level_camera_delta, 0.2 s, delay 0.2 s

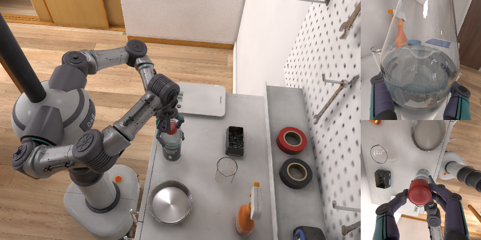R -22 721 471, 8 100 -1, -98 8 -16, 26, tips 0 -21 95, 8 16 96, -8 16 96. L -20 870 513, 39 17 -91, -92 0 -39, 60, tips 0 33 96, 8 -39 98, -8 -38 97. Camera 997, 1 82 57, 100 -1 0

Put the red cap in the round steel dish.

R499544436510579484485t500527488i500478490m500478490 L500500500500500500485t500464490i500520501m500543492
